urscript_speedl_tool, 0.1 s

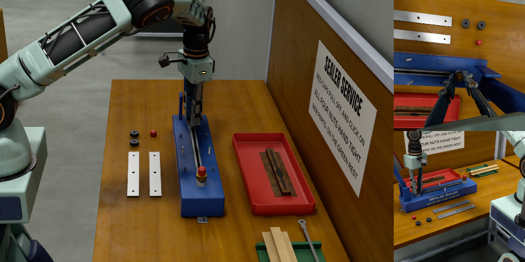R 17 708 1410, -1 100 5, -43 -5 90, 23. Base. Camera 806, 2 47 88, 100 -4 0

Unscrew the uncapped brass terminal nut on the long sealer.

speedl(in_tool([0.000, 0.000, 0.000, -0.02, -0.01, -0.48]), a=5)
rq_move(255)
set_base([0.000, 0.000, 0.00])
